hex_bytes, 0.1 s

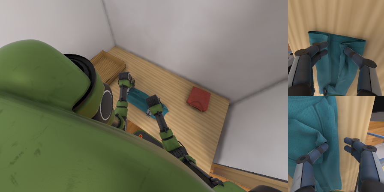R 54 816 252, -18 95 -27, -52 -32 -79, 40, tips 0 -29 145, 12 28 147, -12 28 147. L -137 822 467, -14 97 -22, 54 26 80, 40, tips 0 29 145, 12 -28 146, -12 -28 147. Base. Camera 855, 0 89 45, 100 0 0

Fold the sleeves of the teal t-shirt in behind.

8018237A78537FC809AE18008008008008008008008008007F87DB7A97CB8077FFAD8800800800800800800800800800800800800
